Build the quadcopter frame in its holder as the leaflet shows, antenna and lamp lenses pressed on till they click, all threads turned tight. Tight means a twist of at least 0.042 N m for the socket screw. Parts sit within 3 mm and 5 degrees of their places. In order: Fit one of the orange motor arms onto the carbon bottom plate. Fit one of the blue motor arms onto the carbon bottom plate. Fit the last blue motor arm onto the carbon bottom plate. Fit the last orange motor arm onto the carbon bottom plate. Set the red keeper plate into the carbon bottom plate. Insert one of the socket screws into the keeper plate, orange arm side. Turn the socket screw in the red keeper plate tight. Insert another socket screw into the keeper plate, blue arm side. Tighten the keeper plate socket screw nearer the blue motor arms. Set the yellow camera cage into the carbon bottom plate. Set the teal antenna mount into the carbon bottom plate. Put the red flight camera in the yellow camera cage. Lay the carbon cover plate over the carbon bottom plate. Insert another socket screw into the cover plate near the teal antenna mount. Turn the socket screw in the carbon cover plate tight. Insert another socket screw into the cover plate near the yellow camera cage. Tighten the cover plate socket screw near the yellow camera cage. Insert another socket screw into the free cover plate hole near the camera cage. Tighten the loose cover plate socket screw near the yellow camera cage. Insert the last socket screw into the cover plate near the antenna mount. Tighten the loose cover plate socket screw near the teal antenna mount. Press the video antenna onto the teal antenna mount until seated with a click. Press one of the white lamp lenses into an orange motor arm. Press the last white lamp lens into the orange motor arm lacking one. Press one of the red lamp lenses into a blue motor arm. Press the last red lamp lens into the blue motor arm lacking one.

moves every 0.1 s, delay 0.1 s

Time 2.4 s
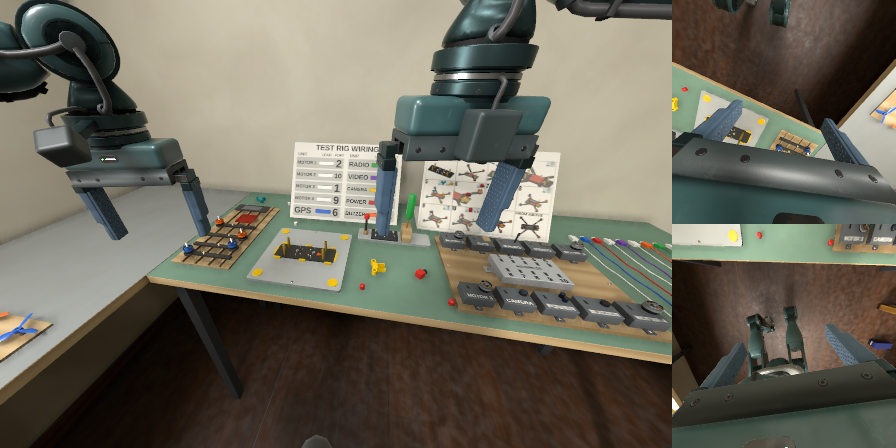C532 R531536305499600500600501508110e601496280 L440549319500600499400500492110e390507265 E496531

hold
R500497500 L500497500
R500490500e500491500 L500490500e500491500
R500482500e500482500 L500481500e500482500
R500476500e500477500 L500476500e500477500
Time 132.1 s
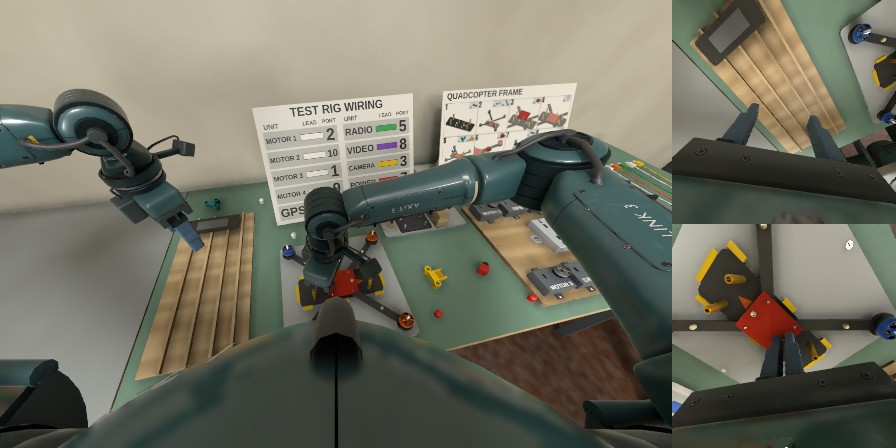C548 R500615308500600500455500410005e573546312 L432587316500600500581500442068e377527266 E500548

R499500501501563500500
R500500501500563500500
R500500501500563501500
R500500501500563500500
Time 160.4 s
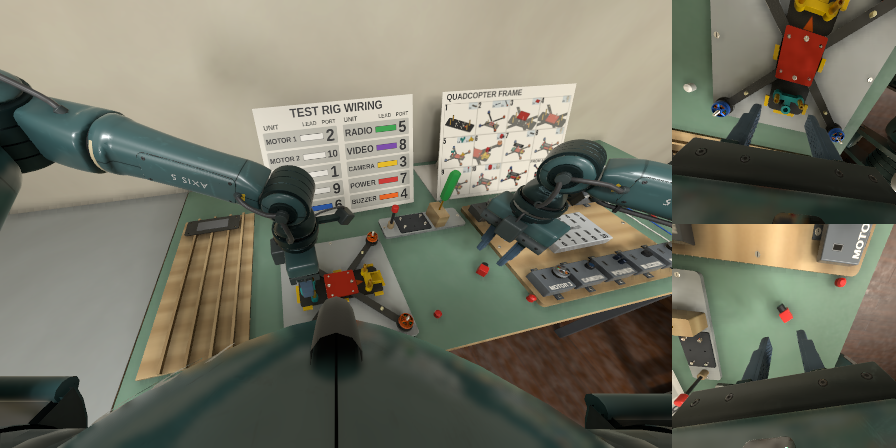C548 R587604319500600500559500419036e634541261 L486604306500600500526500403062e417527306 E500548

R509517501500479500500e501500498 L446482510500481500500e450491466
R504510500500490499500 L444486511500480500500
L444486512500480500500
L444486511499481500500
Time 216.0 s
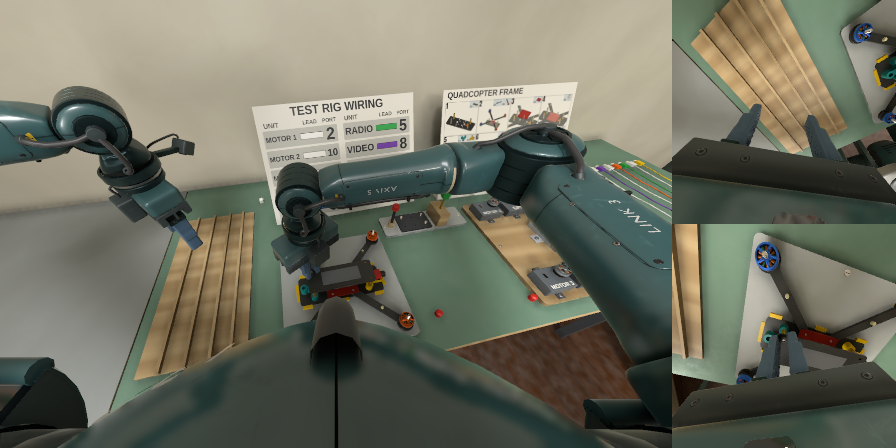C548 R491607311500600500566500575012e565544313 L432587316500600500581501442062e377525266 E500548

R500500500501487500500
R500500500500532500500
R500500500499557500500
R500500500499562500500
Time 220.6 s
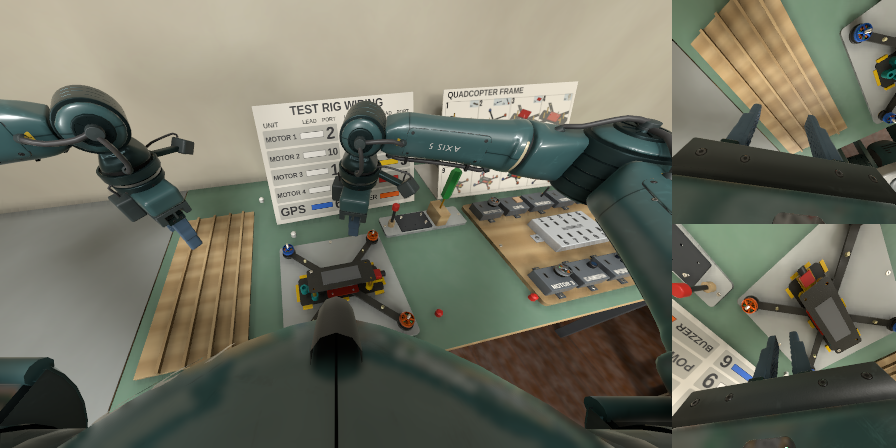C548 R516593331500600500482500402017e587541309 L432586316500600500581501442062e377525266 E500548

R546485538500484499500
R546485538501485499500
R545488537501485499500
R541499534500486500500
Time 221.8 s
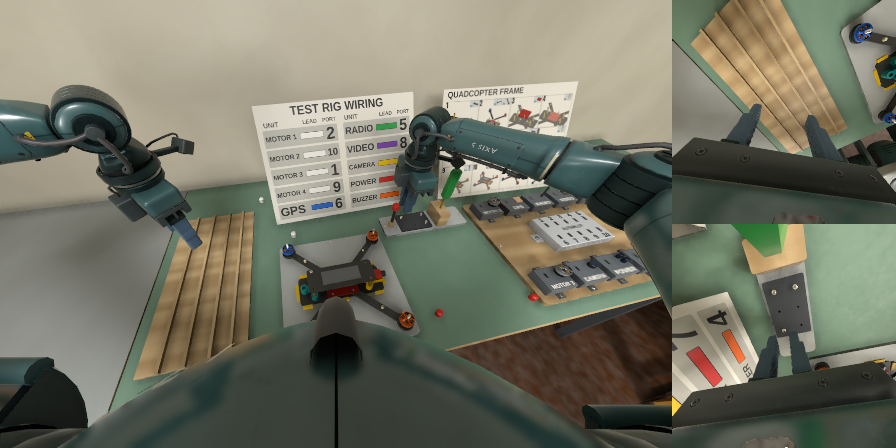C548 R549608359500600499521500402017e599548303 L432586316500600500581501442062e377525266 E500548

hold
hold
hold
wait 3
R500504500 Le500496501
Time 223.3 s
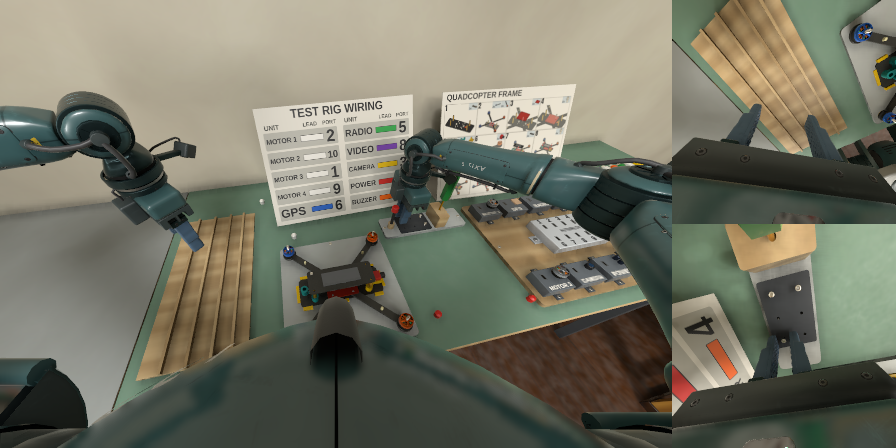C548 R549617359500600500521500402017e598552303 L432588316500600500581501442062e377526266 E500548

hold
hold
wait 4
R500496500
R500491500
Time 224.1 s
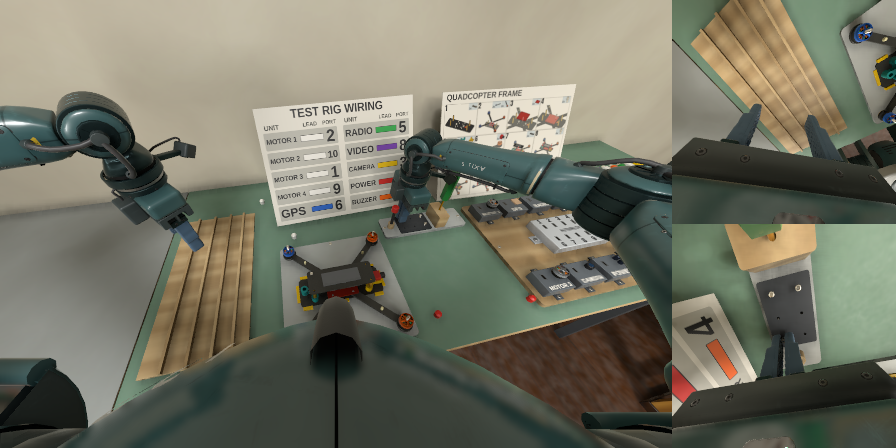C548 R549617359500600500521500402005e598552303 L432588316500600500581501442062e377526266 E500548

R501480501
R500470500
R499455499500498500500
R498447495500493500500
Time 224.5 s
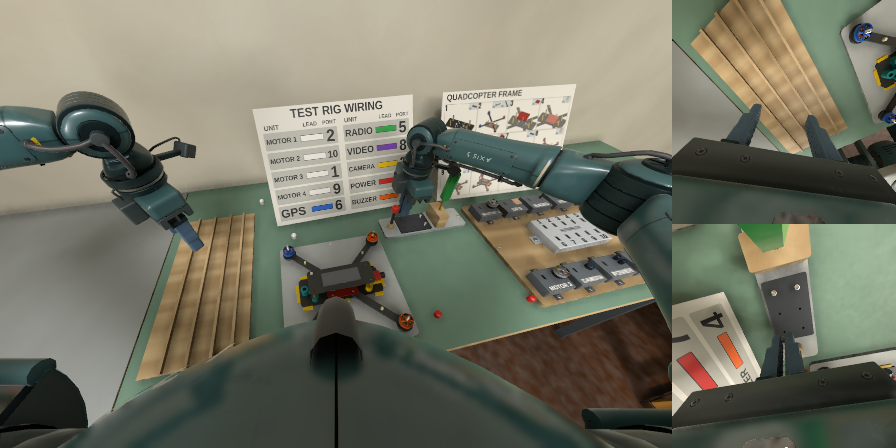C548 R549609359500600500521500402005e599549303 L432588316500600500581501442062e377526266 E500548

R495456483500478500500
R490476470500462500500
R487492463500452500500
R487502462499450500500
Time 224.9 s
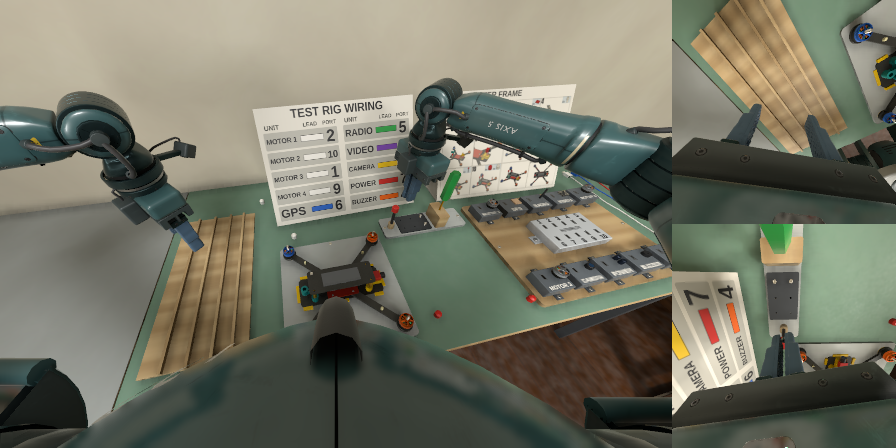C548 R547593353500600501549501413005e602541302 L432588316500600500581501442062e377526266 E500548

R487506462499450500500
R487507462499450500500
R487507462500450500500
R486507462500450500500
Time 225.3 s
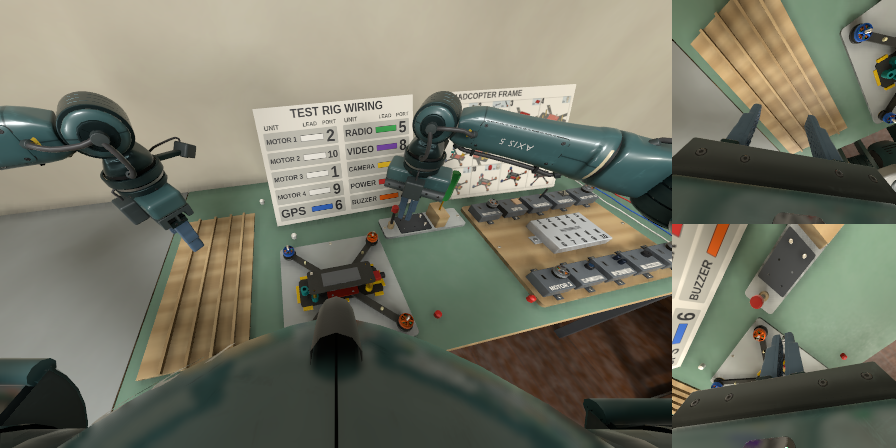C548 R542594337500600501594500466005e607543299 L432588316500600500581501442062e377526266 E500548

R484508464499450500500e500501500
R483509466499450499500e494500504
R480510469500450500500
R477511470500449500500
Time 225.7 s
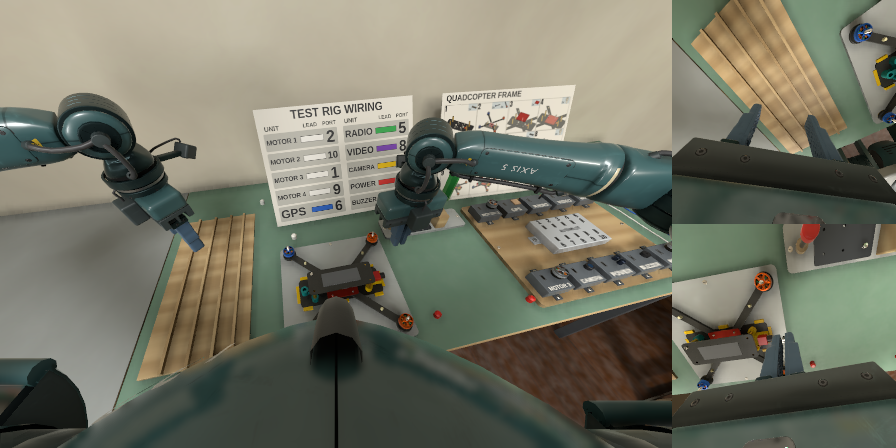C548 R535598322500600500593500537005e607544299 L432588317500600500581501442062e377526266 E500548

R475511474499451500500
R474512477500454500500
R479510482500463500500
R485507487500474500500
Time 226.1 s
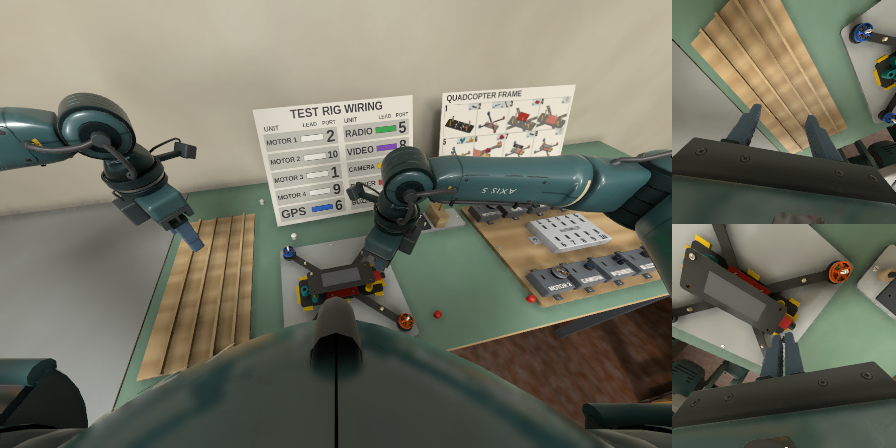C548 R526602311500600500547500588005e600546303 L432588316500600500581501442062e377526266 E500548

R492504494500486501500
hold
hold
hold
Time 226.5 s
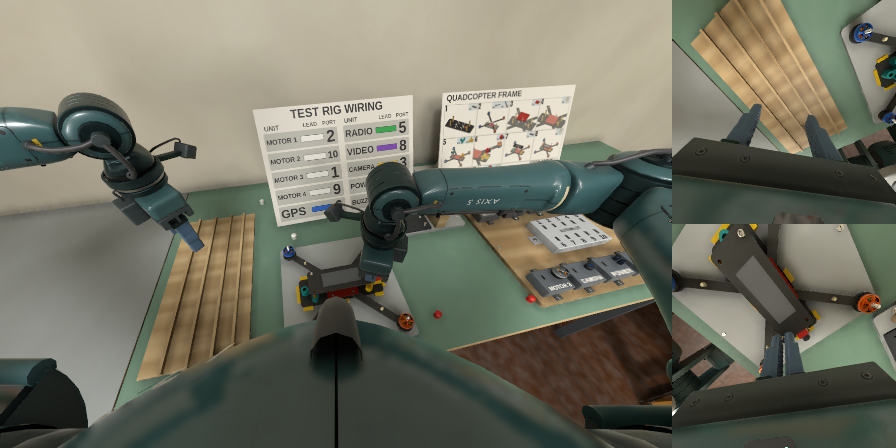C548 R521605307500600500524500597005e597548305 L432588316500600500581501442062e377526266 E500548

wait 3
R500501500
R501503501
R501505501
R502506501
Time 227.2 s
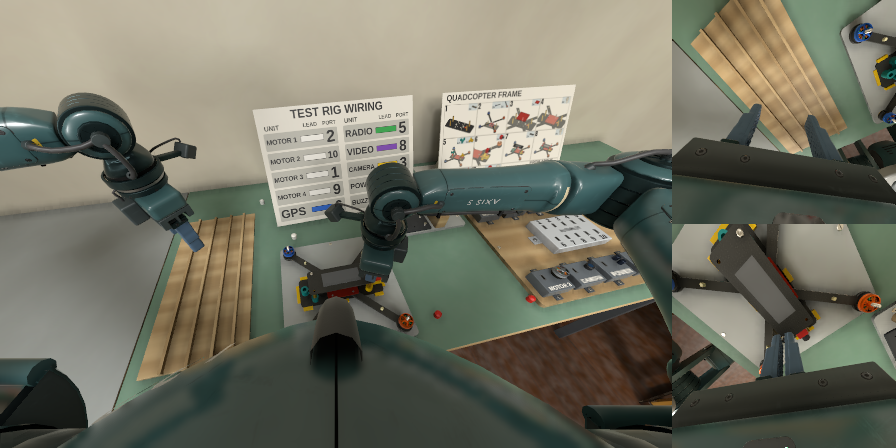C548 R522605308500600500524500597005e597548304 L432588316500600500581501442062e377526266 E500548

R501506501
R500505500
hold
hold
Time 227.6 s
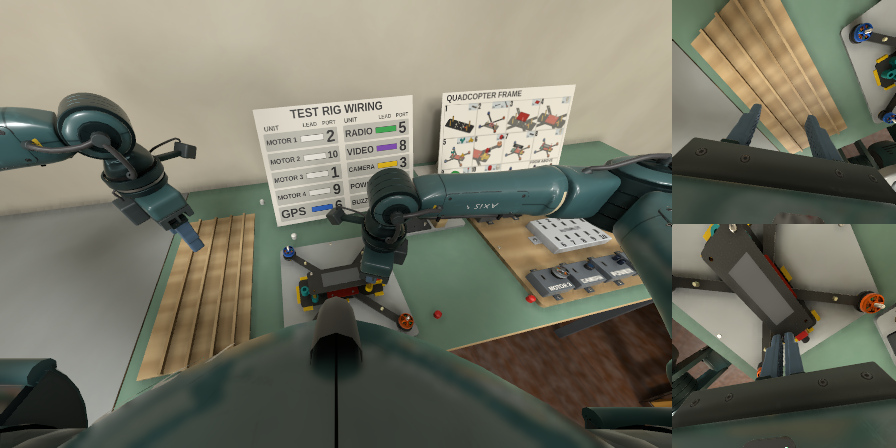C548 R522607308500600500524500597005e597549304 L432588316500600500581501442062e377526266 E500548

R500500500
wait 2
R501500499
hold
R501500498
R501500498
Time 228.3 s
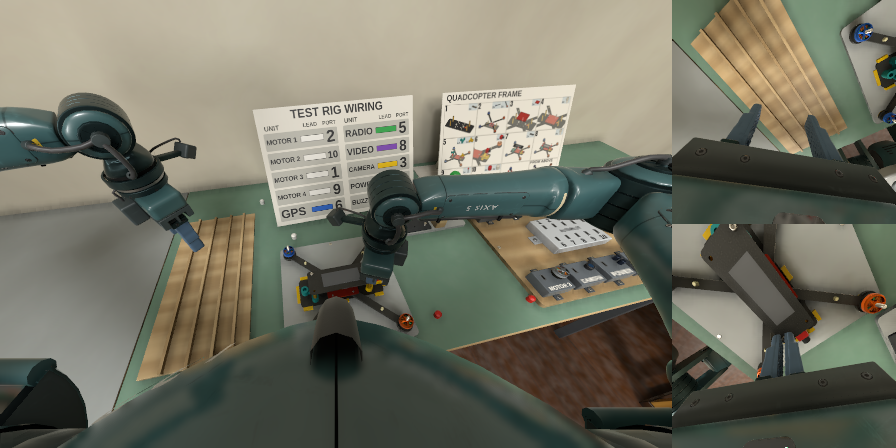C548 R522608308499600500524500597005e597549304 L432588316500600500581501442062e377526266 E500548

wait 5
R501500498
hold
R501500497
hold
hold
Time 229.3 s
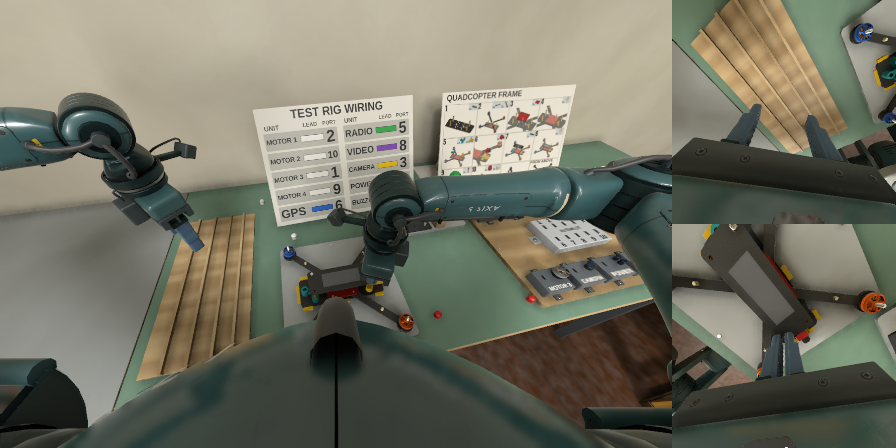C548 R522607307499600501524499597005e598549304 L432588316500600500581501442062e377526266 E500548

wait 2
R501500498
R500501499500500500500
R500502500
R500503500
R500503500
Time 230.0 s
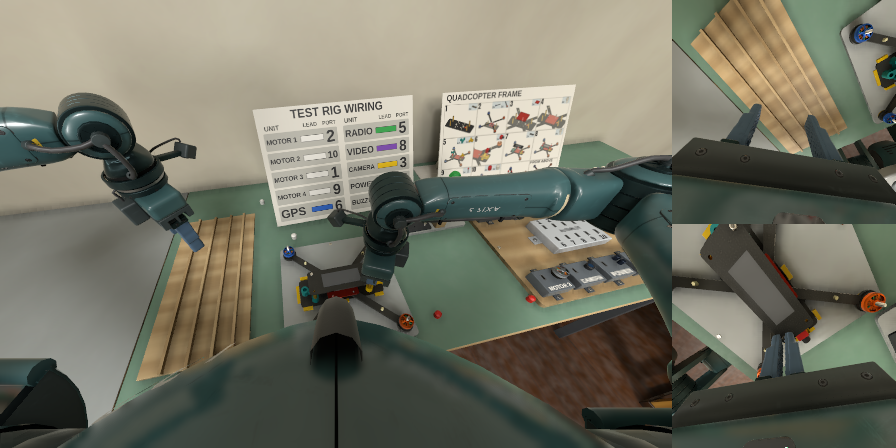C548 R522608307499600502524499597005e598549304 L432588316500600500581501442062e377526266 E500548

R500500500
hold
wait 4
R499500500500525500500
R500500500500550500500
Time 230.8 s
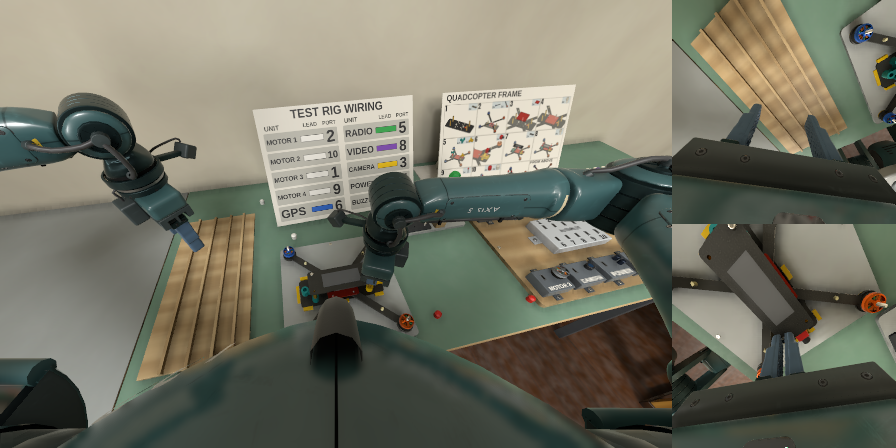C548 R522608308499600501524499597005e598549304 L432588316500600500581501442062e377526266 E500548

R500500500500562500500
R500500500500562500500
R500500500500562500500
R500500500500562500500
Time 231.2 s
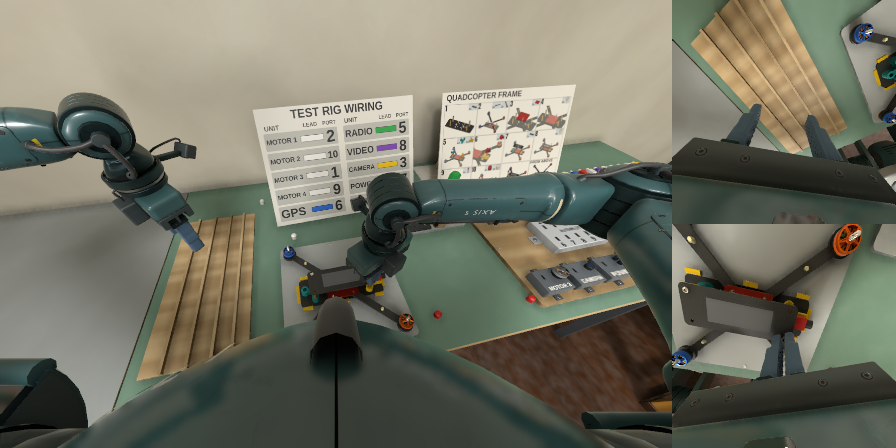C548 R522608307501600502586499552005e597552304 L432588316500600500581501442062e377526266 E500548

R500500500500563500500
R500500500500563500500
R501500500500562500500e500505499
R501500500500563500500
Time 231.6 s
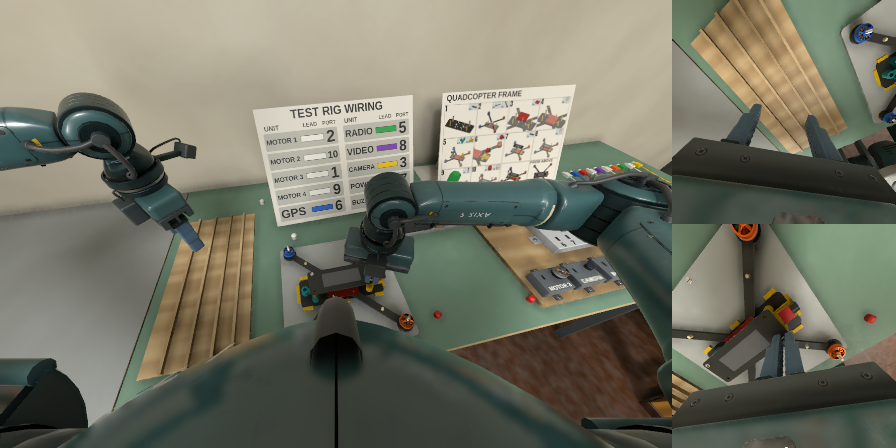C548 R522608307502600501594499466005e596556303 L432588316500600500581501442062e377526266 E500548

R501500499500563500500
R501500499500562500500
R501500499500562500500
R501500499499563500500
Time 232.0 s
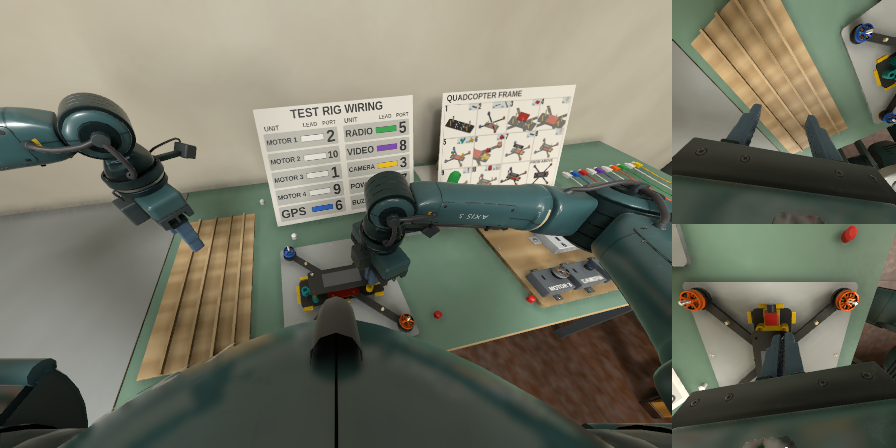C548 R522608307502600500533499406005e596558303 L432588316500600500581501442062e377526266 E500548

R501500499499562500500
R501500499499563500500
R501500499500562500500
R500500498500562500500e500505498
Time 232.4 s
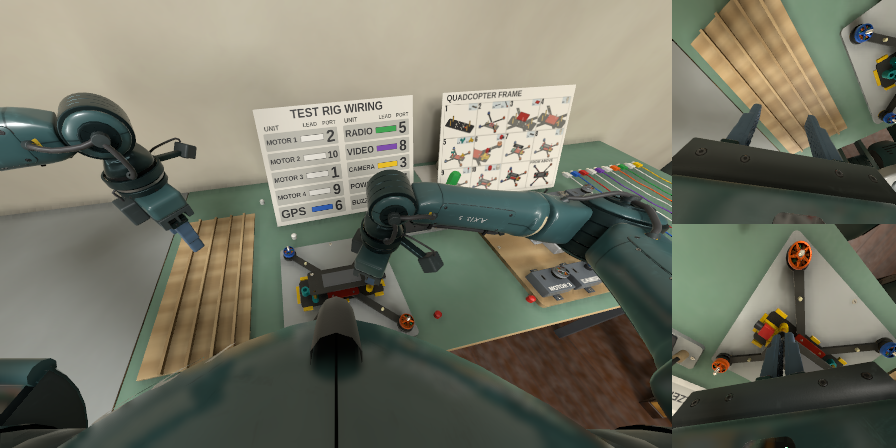C548 R522608308500600499447499415005e596562301 L432588316500600500581501442062e377526266 E500548

R500500498499562500500
R500500498499562500500
R500500498499562500500
R500500498499563500500e501501499
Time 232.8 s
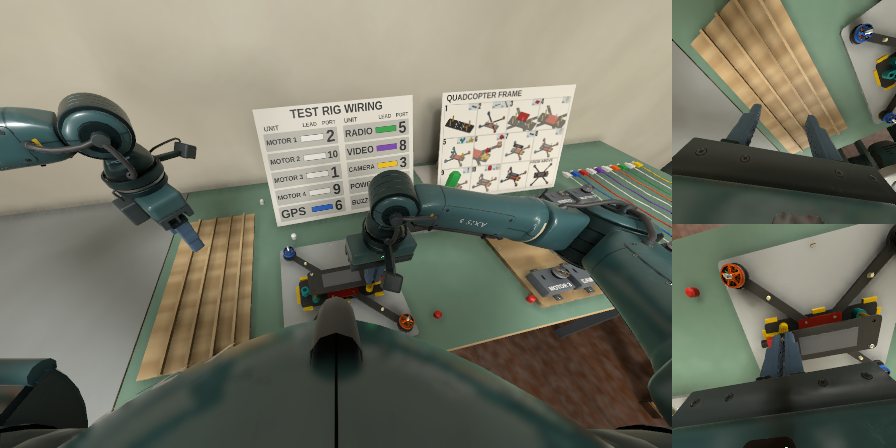C548 R522608308499600499401499487005e597565300 L432588316500600500581501442062e377526266 E500548

R499500498499563500500e501497501
R499500498499563501500
R499499499499562501500
R500500499499557500500
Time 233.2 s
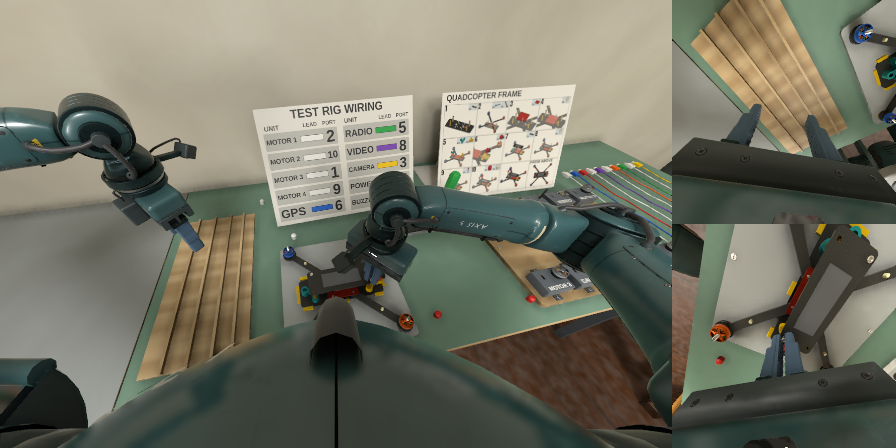C548 R522608308499600500429499570005e597566300 L432588316500600500581501442062e377526266 E500548

R499500499500537500500
R499499499500516500500
hold
hold
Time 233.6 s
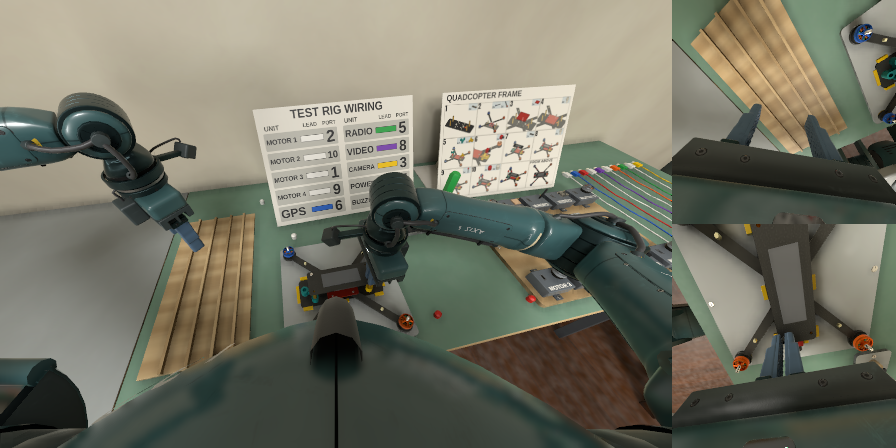C548 R522608308499600501476499597005e596569299 L432588316500600500581501442062e377526266 E500548

R500500499500475499510
R500500499499450499507
R500500500499438499500
R500500501500437499500
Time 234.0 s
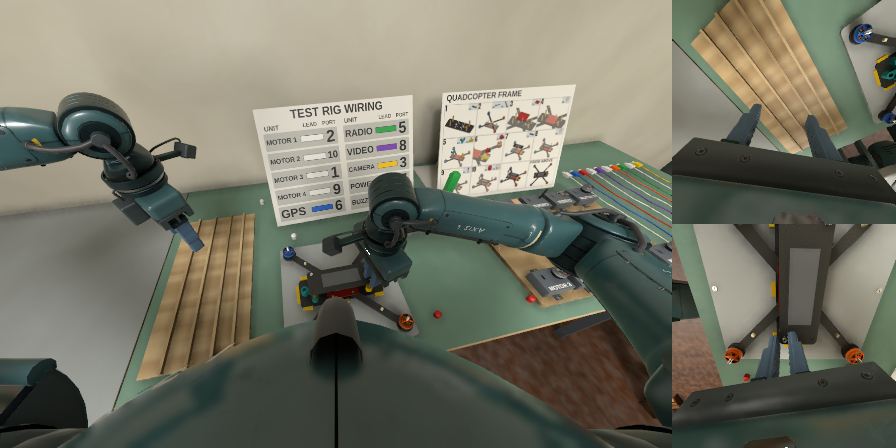C548 R522608307500600500446500584012e596568300 L432588317500600500581501442062e377526266 E500548

R500500501500437500500
R500500500500437500500
R500500500500438500500
R500500500500437500500
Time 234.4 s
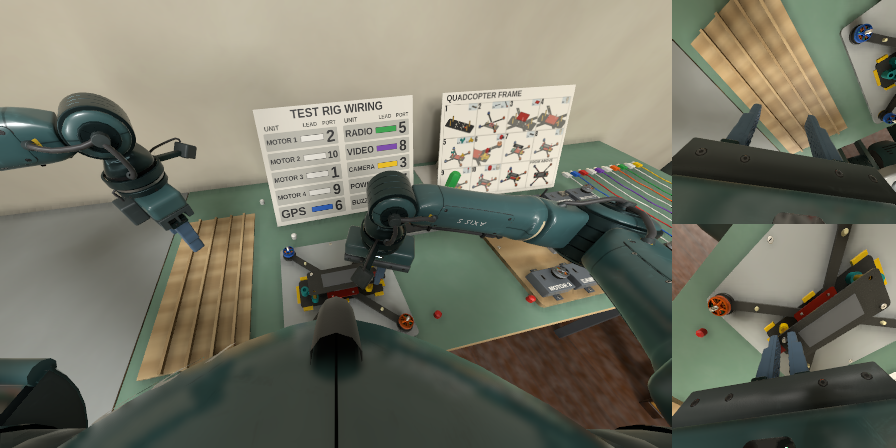C548 R522608308500600500401500512012e596564301 L432588316500600500581501442062e377526266 E500548

R500500500500438500500
R500500500500438501500
R500500500500437501500
R500500500500438500500
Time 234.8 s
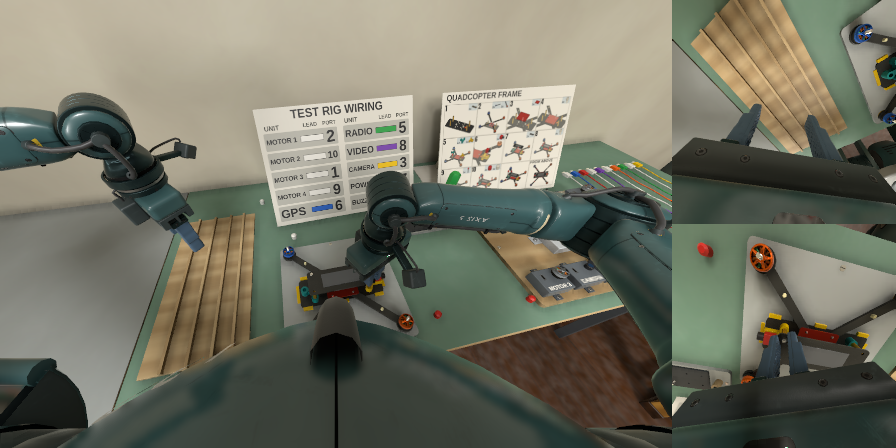C548 R522608307500600500437500422012e597559302 L432588316500600500581501442062e377526266 E500548

R500500500501438500500
R500500500500438500500
R500500500500437500500e501490502
R500500500500438500500
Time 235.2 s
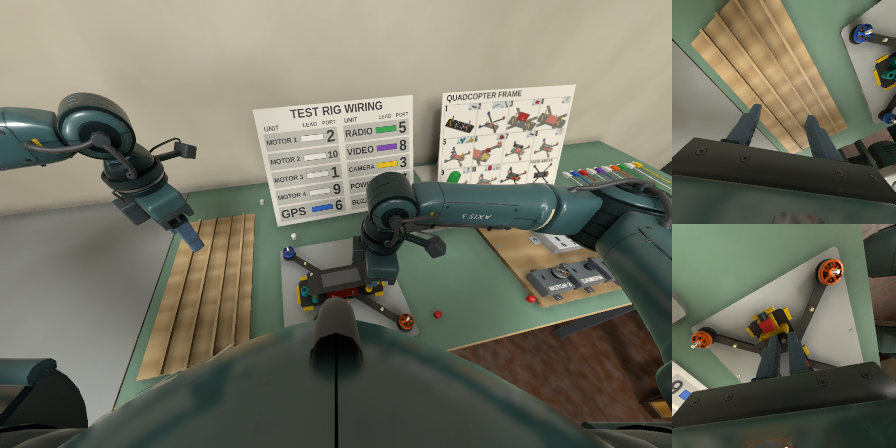C548 R522608308500600500509500400012e597557303 L432588316500600500581501442062e377526266 E500548

R500500500500438500500
R500500500500438500500
R500500500500437500500
R500500500500438500500
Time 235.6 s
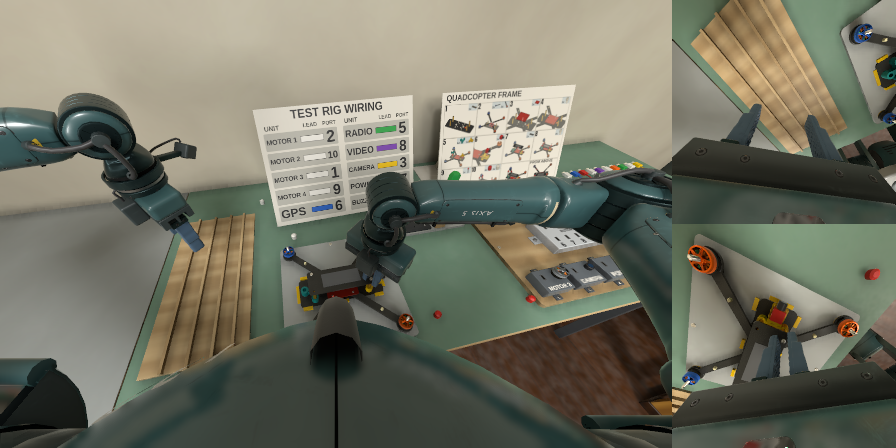C548 R522608308500600500583500444012e597553304 L432588316500600500581501442062e377526266 E500548

R500500500500438500500
R500500500500438500500
R500500500500438500500
R500500500500437500500
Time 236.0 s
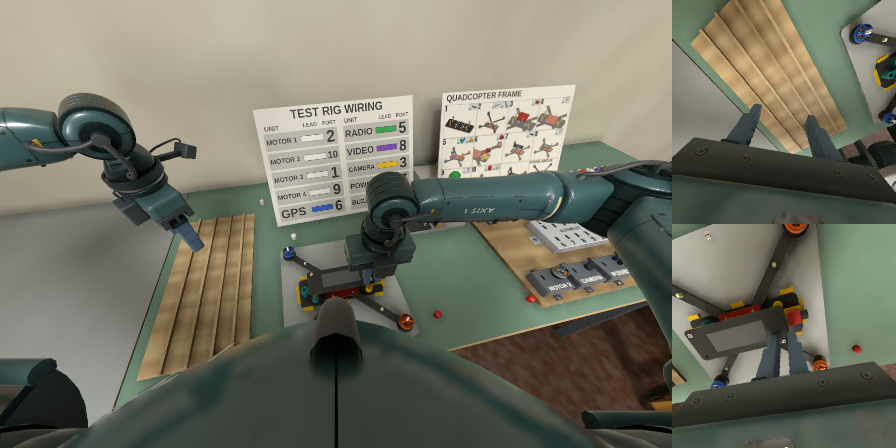C548 R522608308500600500596500529012e597551304 L432588316500600500581501442062e377526266 E500548

R500500500500438500500
R500500500500446500488
R500500500500487500500
R500500500500533500500e500500500
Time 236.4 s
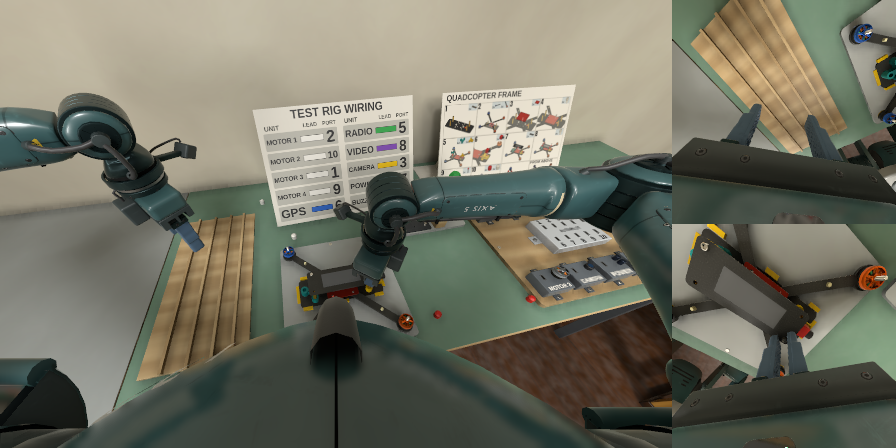C548 R522608308500600500541500591007e597549304 L432588316500600500581501442062e377526266 E500548

R500500500500558500500
R500500500500562500500
R500500500500562500500
R500500500500563500500
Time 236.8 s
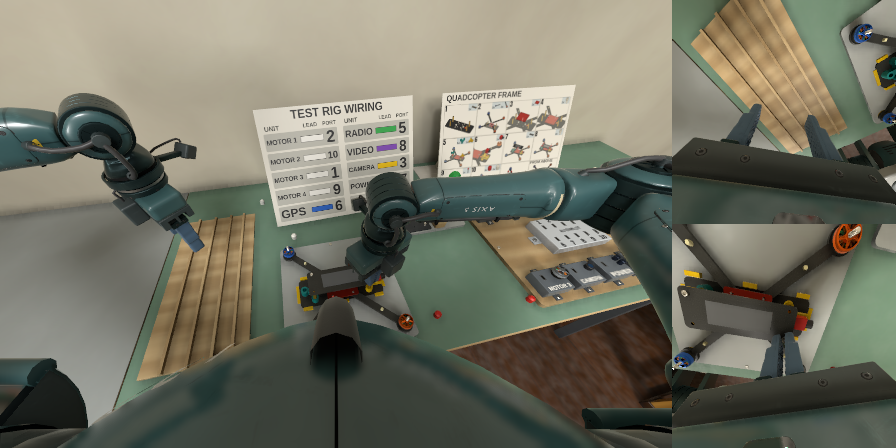C548 R522608308500600500587500549005e597550304 L432588316500600500581501442062e377526266 E500548

R500500500500563500500
R500500500500562500500
R500500500500563500500e501505499
R500500500500563500500
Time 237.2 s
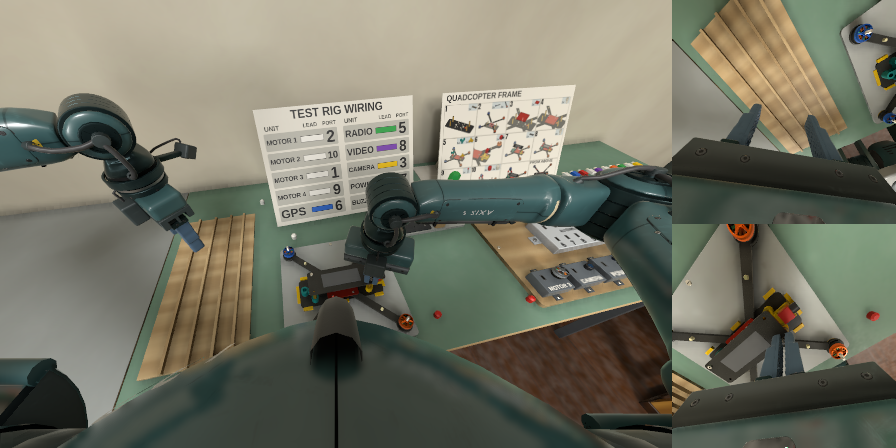C548 R522609307500600500593500463005e597553304 L432589316500600500581501442062e377526266 E500548

R500500500500563500500
R500500500500563500500
R500500500500564500500
R500500500500563500500e501505499
